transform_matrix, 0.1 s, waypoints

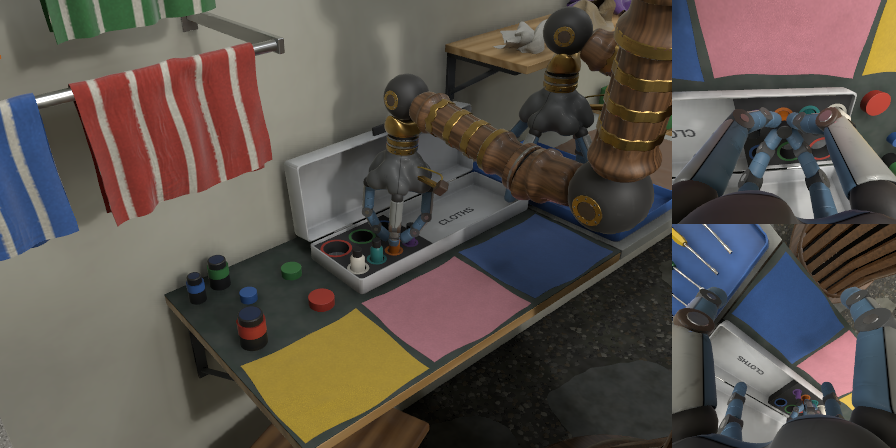R 402 -65 950, 0 0 -100, 0 100 0, 195, tips 0 -110 179, 109 0 179, 0 109 179, -109 0 179. L 555 199 854, 1 9 -100, -71 71 6, 16, tips 0 19 178, 19 0 179, 0 -17 178, -17 0 178. Base. Camera -261 929 1541, 70 -50 -52, -60 -80 -5
right matrix: -1.000 0.000 -0.002 0.402 0.000 1.000 0.000 -0.065 0.002 0.000 -1.000 0.950; gripper: 0.195; thumb: 0.000 -0.110 0.179; index: 0.109 0.000 0.179; middle: 0.000 0.109 0.179; ring: -0.109 0.000 0.179
left matrix: -0.708 -0.706 0.005 0.555 -0.703 0.705 0.091 0.199 -0.068 0.061 -0.996 0.854; gripper: 0.016; thumb: 0.000 0.019 0.178; index: 0.019 0.000 0.179; middle: 0.000 -0.017 0.178; ring: -0.017 0.000 0.178
base: 0.000 0.000 0.000

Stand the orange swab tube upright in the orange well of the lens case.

right matrix: -1.000 0.000 -0.001 0.402 0.000 1.000 0.000 -0.064 0.001 0.000 -1.000 0.950
left matrix: -0.700 -0.714 0.003 0.555 -0.711 0.697 0.090 0.200 -0.067 0.061 -0.996 0.853; gripper: 0.002; thumb: 0.000 0.018 0.178; index: 0.018 0.000 0.178; middle: 0.000 -0.016 0.178; ring: -0.016 0.000 0.178
